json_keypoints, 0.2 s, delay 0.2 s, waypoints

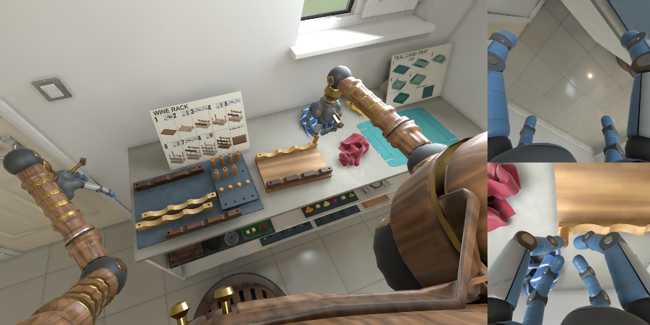R 670 -569 160, 0 0 -100, 74 68 0, 29, tips 0 -24 179, 24 0 178, 0 24 179, -25 0 178. L 638 479 125, 0 0 -100, 0 -100 0, 195, tips 0 110 179, 110 0 179, 0 -110 179, -110 0 179. Base. Head -18 56. Camera 104 -24 941, 53 -17 -83, -30 -95 0
{"right": {"points": [670.1, -568.4, 279.8, 651.8, -585.5, 159.9, 688.2, -552.2, 159.7], "thumb": [0.0, -24.4, 178.7], "index": [24.4, -0.1, 178.4], "middle": [-0.5, 24.4, 178.7], "ring": [-24.8, 0.1, 178.5]}, "left": {"points": [638.0, 478.5, 245.5, 637.7, 370.9, 125.3, 637.8, 586.3, 125.6], "thumb": [0.0, 109.8, 178.8], "index": [109.7, 0.0, 178.8], "middle": [0.0, -109.7, 178.8], "ring": [-109.8, 0.0, 178.8]}, "base": [0.0, 0.0, 0.000], "head": [-0.307, 0.979]}

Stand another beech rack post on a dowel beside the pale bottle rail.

{"right": {"points": [678.7, -485.0, 295.3, 661.0, -501.4, 175.2, 697.6, -468.3, 175.4], "thumb": [0.0, -24.9, 178.7], "index": [24.6, -0.1, 178.5], "middle": [-0.5, 24.0, 178.4], "ring": [-24.2, 0.2, 178.1]}, "left": {"points": [638.1, 478.9, 245.1, 638.0, 371.3, 125.1, 638.1, 586.7, 125.2]}, "base": [-0.4, -0.4, 0.000]}
